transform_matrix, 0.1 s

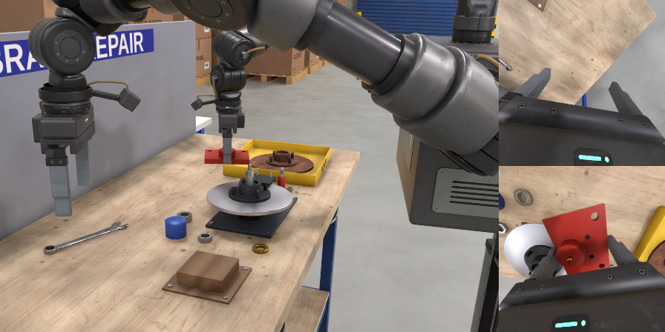R 560 -357 140, 1 0 -100, 26 -96 0, 88. L 620 312 271, 0 0 -100, -27 96 0, 110. Base. Camera 234 946 544, 19 -93 -31, -98 -21 3
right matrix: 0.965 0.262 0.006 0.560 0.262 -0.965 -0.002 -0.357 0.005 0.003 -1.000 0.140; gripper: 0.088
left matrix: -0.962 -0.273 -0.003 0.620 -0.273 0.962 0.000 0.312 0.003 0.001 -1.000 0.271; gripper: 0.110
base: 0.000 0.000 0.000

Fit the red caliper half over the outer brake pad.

right matrix: 0.996 0.091 -0.006 0.508 0.091 -0.996 0.002 -0.357 -0.006 -0.003 -1.000 0.152; gripper: 0.078
left matrix: -0.962 -0.273 -0.003 0.620 -0.273 0.962 0.001 0.312 0.002 0.001 -1.000 0.271
